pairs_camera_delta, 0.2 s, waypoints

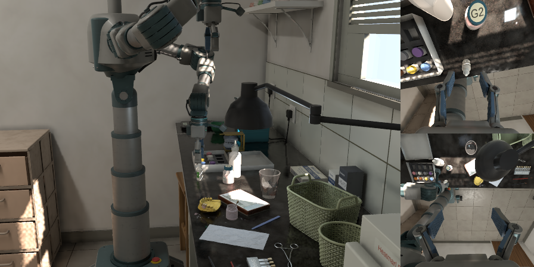R 36 -265 1302, 1 97 24, 15 24 -96, 96. L -4 93 1577, 1 97 24, -16 24 -96, 54. Base. Camera 573, -1 -97 -25

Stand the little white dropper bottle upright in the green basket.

R: position x=+0 y=+0 z=+0 | L: position x=+0 y=+28 z=+8 rotation rx=+0.0 ry=+0.1 rz=-0.2
